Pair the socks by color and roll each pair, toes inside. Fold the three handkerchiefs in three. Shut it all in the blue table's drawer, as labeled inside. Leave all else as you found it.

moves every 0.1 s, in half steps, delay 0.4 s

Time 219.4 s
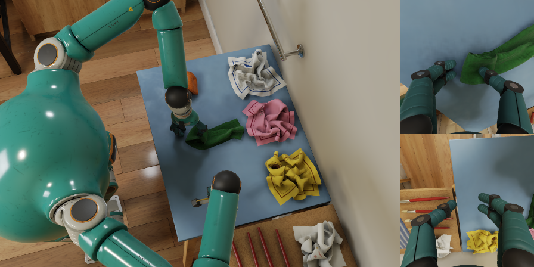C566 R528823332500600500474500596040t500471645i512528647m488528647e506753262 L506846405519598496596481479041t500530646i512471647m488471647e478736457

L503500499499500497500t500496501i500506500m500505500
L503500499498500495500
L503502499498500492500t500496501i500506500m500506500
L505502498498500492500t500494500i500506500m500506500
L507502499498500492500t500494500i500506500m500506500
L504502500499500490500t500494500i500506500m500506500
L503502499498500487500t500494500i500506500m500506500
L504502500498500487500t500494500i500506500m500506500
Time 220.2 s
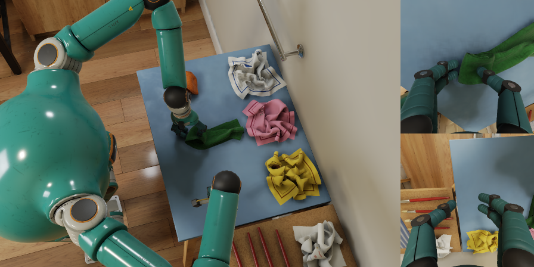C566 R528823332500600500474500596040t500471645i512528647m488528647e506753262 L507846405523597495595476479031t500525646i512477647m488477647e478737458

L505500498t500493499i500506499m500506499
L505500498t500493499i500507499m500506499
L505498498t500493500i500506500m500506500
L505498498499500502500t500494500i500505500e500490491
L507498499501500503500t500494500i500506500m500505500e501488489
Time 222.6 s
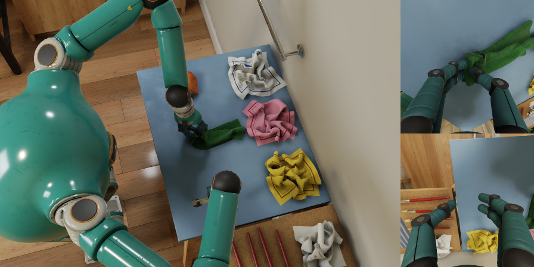C566 R528823332500600500474500596040t500471645i512528647m488528647e506753262 L510843405521598496596479483000t500509647i512494647m488491648e477734456

L496488498503490524500
L497490501500488525500
L497490501500486525500
L496492500500484525500
L495494497498486524500
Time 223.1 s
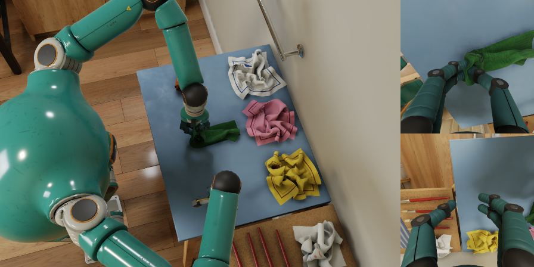C566 R528823332500600500474500596040t500471645i512528647m488528647e506753262 L509838404501600500600499490000t500509647i512494648m488491648e478734455

L495496497498486524500
L496496498500486525500
L498498499500486525500
L502500501498486524500
L504502502496486523500
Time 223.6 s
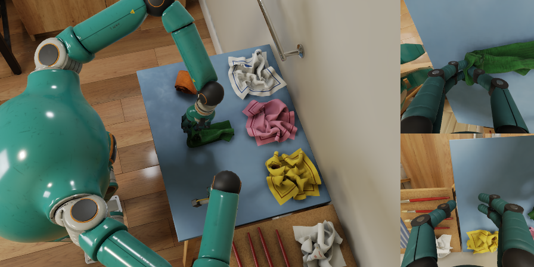C566 R528823332500600500474500596040t500471645i512528647m488528647e506753262 L508836404478597498597522503000t500509647i512493648m488491648e481739455

L505502503496488523500
L507504504495488525500
L507508504494488524500
L510508503494486524500
L511508504494486524500
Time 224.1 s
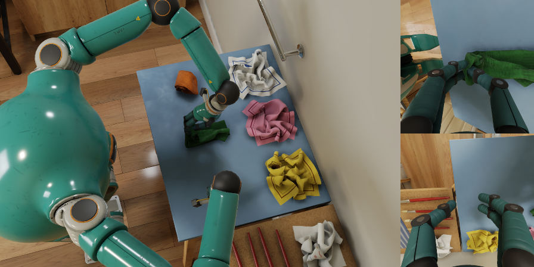C566 R528823332500600500474500596040t500471645i512528647m488528647e506753262 L507835404455589491588546516000t500508646i512493648m488491648e485749453

L511510504494488524500
L511512504497490519500
L511512504498490512500
L511514501498492508500
L510514503499494506500
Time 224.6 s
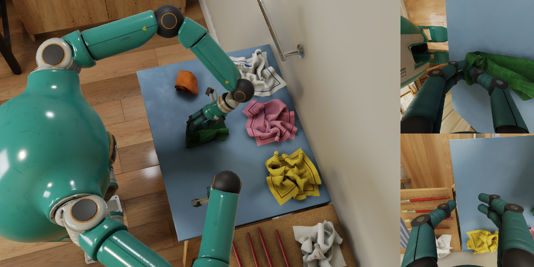C566 R528823332500600500474500596040t500471645i512528647m488528647e506753262 L510837404438576480572565522000t500508646i512493648m488491648e488761450

L508512502498496504500
L506508501499498502500
hold
hold
hold
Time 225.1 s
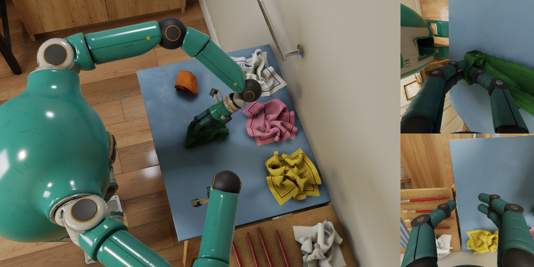C566 R528823332500600500474500596040t500471645i512528647m488528647e506753262 L513840405433570474565572525000t500508646i512493648m488491648e490768447

hold
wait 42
L505502503499498502500
L510504503498498504500
L510504503498500504500
L508504502
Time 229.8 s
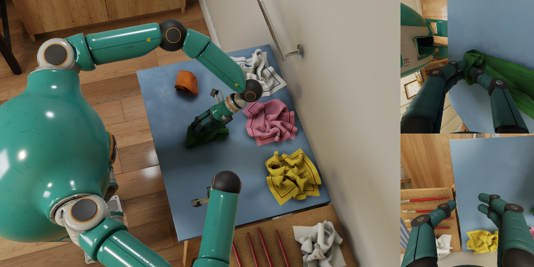C566 R528823332500600500474500596040t500471645i512528647m488528647e506753261 L513840405433570474565572525000t500508646i512493648m488491648e490769447

hold
L502502501
hold
L500500500
hold
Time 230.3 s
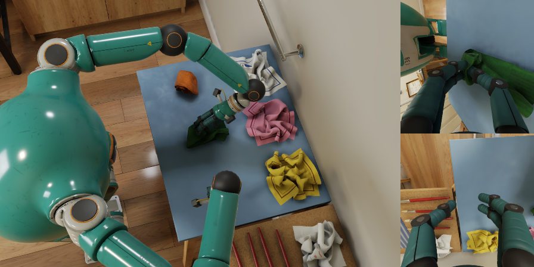C566 R528823332500600500474500596040t500471645i512528647m488528647e506753261 L515841405432568473564573525000t500508646i512493648m488491648e491772444

hold
L500500500505500491500t500487494m500511495
L502498501508500481500t500494496i500505497m500505497e495456518
L504496502511500472500t500508499i500492499m500493499
L506496501513500468500t500517499i500483499m500486499
L508496502514500467500t500518500i500482500m500484500
L508494502515500465500t500512500i500487500m500489500
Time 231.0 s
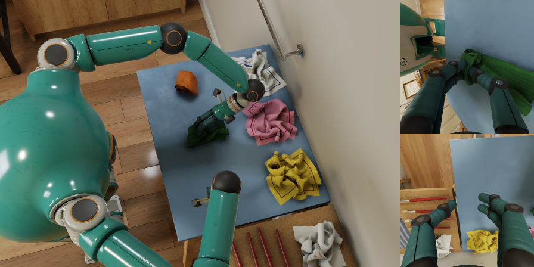C566 R528823332500600500474500596040t500471645i512528647m488528647e506753261 L515841406437573475568568527000t500508646i512493648m488490648e490767446

L508494502515500465500t500505500i500495500m500495500
L508496502514500467500t500501500m500499500
L508498502512500466500
L507498504512500466500
L506500501514500467500
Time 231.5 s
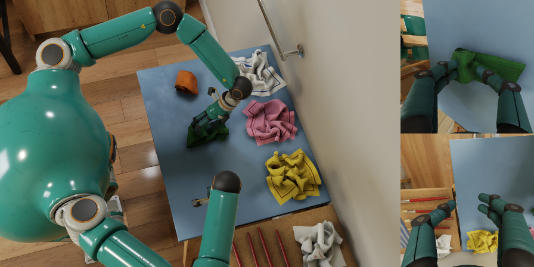C566 R528823332500600500474500596040t500471645i512528647m488528647e506753261 L518840406463592486585539534034t500526645i512475647m488475647e486751452

L506502501514500467500e488446475
L503502499515500465500
L498502499514500467500e490452465
L496504498512502470500e494470474
L496504498510500474500e498484478
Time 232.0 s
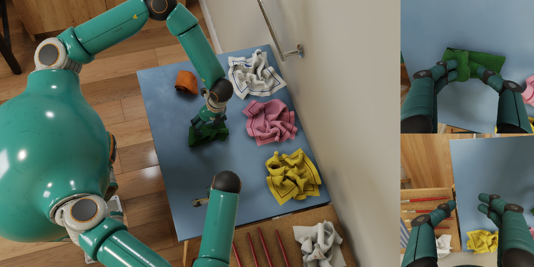C566 R528823332500600500474500596040t500471645i512528647m488528647e506753262 L520841408495600498593506537034t500527645i512475647m488475647e482737450

L497504496509500475500e501490482
L496506498509500480500e502498488
L498502499505500487500
hold
Lm500499500
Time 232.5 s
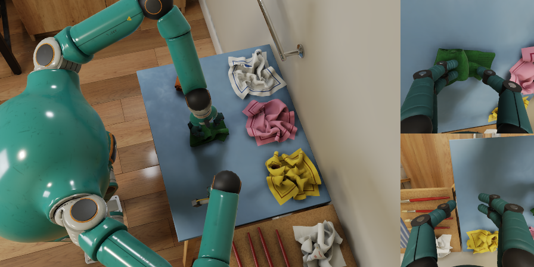C566 R528823332500600500474500596040t500471645i512528647m488528647e506753262 L520842407522597508591477535034t500527645i512475647m488475647e480729443

hold
Lt500503500i500495500m500495500
L500494500i500494500m500494500e499502511
L500486500t500503500i500494500m500494500e495500518
L498478499500502500500m500495500e493504526
L495474497e490502531
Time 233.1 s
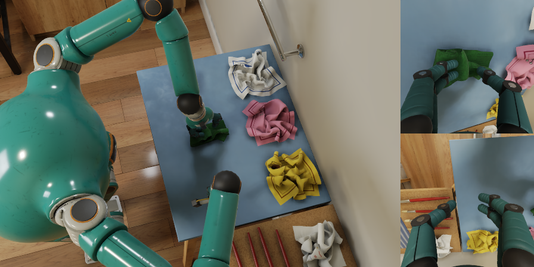C566 R528823332500600500474500596040t500471645i512528647m488528647e506753261 L520842407527596510589471535035t500527645i512475647m488475647e480729442

L489476494500502500500i500501500e490500526
L483484493500504500500m500501500e493502517
L474490488499506502500m500502500
L469496485499506502500
L467502484499504502500
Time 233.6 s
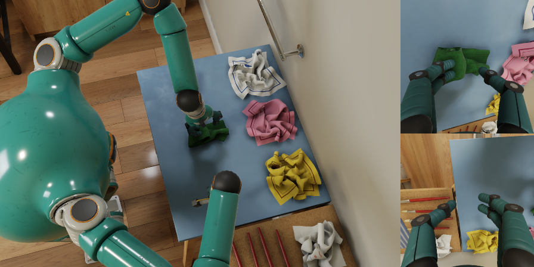C566 R528823332500600500474500596040t500471645i512528647m488528647e506753262 L519836407527596510590471534044t500530645i512469647m488469646e478729449

L467508484499506502500m500501500
L470514488500506500500
L474522490500506500500
L483526493
L491528495499502502500
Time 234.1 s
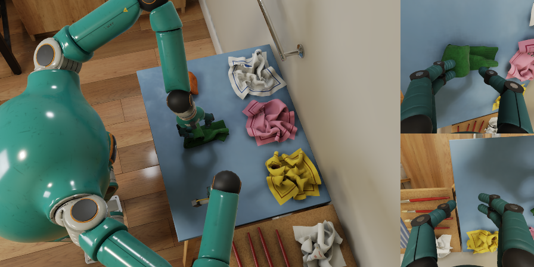C566 R528823332500600500474500596040t500471645i512528647m488528647e506753261 L511836404527596508591472530042t500530645i512470647m488470646e477729450

L498528499500502500500e512514491
L502526501
L502520501
L502516501
hold
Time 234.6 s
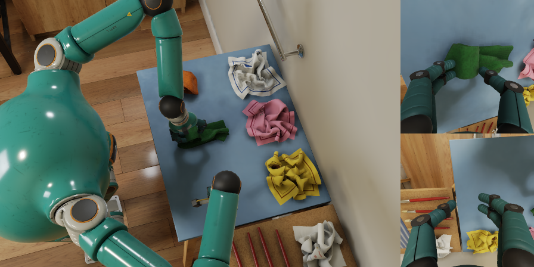C566 R528823332500600500474500596040t500471645i512528647m488528647e506753261 L507842402527596507593472526042t500530645i512471647m488471646e481733448

hold
Lm500498501
hold
L501504503501500498500
L499498502504500489500i500497502m500497502
L497490501507500479500
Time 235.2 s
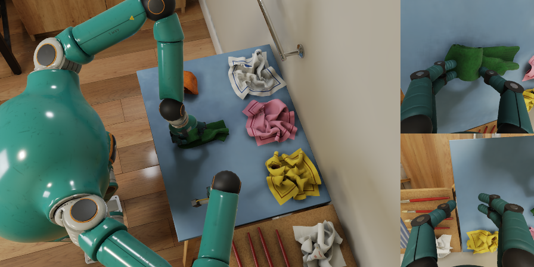C566 R528823332500600500474500596040t500471645i512528647m488528647e506753262 L507845401527596507593473526040t500530645i512473646m488473646e482735447

L496486500506500476500m500497501
L496488498504500480500i500498501e503496481
L498492499504500489500e503496486
Le501498494
Li500500499m500501499
Li500501499
